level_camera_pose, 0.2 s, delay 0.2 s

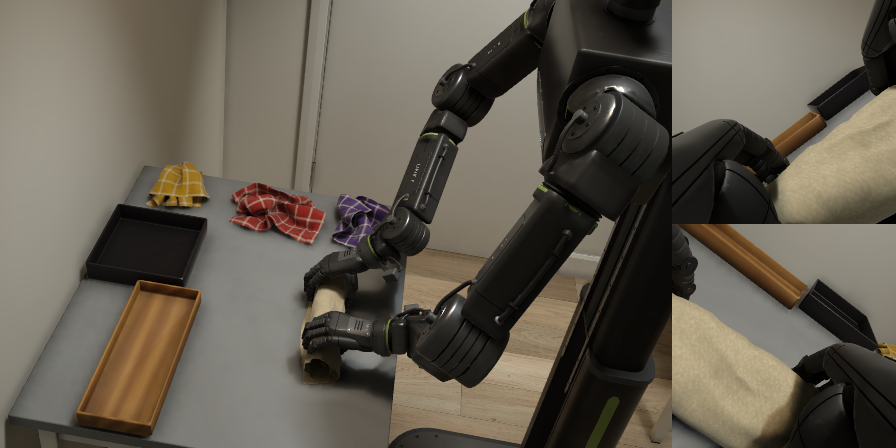R 103 1091 1119, -12 99 -11, -98 -10 14, 55, tips 13 6 105, 18 74 105, 3 75 105, -11 72 102, -23 74 92. L 84 1075 997, -52 83 20, 83 55 -12, 42, tips 13 -3 105, 18 -57 105, 3 -58 105, -11 -57 103, -24 -54 92. Base. Camera 1111, 7 63 77, 99 -11 0
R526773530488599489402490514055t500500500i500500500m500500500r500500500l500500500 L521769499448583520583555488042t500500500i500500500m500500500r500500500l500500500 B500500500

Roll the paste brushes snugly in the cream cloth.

R526773530496599488401498514036t500513499i500491500m500493500r500494500l500494500 L521769499448583520583555488027t501481499i499509498m500504499r500504499l500499500
